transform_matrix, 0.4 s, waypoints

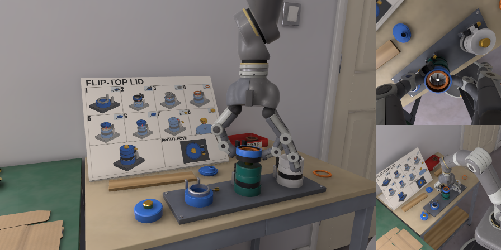R 512 -91 103, 0 0 -100, -77 -64 0, 51, tips 0 -39 165, 30 102 174, 0 35 164, -30 98 175. Base. Camera 93 319 303, 84 -50 -22, -51 -86 0
matrix: 0.644 -0.765 0.003 0.512 -0.765 -0.644 -0.002 -0.091 0.004 -0.001 -1.000 0.103; gripper: 0.051; thumb: 0.000 -0.039 0.165; index: 0.030 0.102 0.174; middle: 0.000 0.035 0.164; ring: -0.030 0.098 0.175
base: 0.000 0.000 0.000

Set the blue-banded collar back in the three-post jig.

matrix: 0.644 -0.765 0.003 0.512 -0.765 -0.644 -0.003 -0.086 0.004 -0.001 -1.000 0.126; gripper: 0.036; thumb: 0.000 -0.026 0.161; index: 0.030 0.108 0.170; middle: 0.000 0.017 0.158; ring: -0.030 0.094 0.177
